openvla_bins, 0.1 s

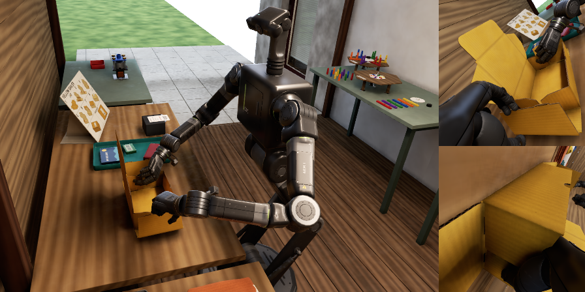R -350 149 1503, -89 45 -6, 35 60 -72, 0, tips 17 38 124, 25 51 125, 6 50 124, -10 43 56, -22 41 51. L -182 231 1191, -29 69 66, 69 63 -35, 39, tips 15 -20 124, 23 -74 125, 6 -74 125, -10 -40 66, -22 -39 59. Base. Camera 1728, 5 -87 -48

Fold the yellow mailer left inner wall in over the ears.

128 128 128 128 128 128 0 128 128 128 128 128 128 128 128 128 128 128 128 128 128 128 123 142 136 140 126 129 103 128 128 128 128 128 128 128 128 128 128 128 128 128 128 128 128 128 128
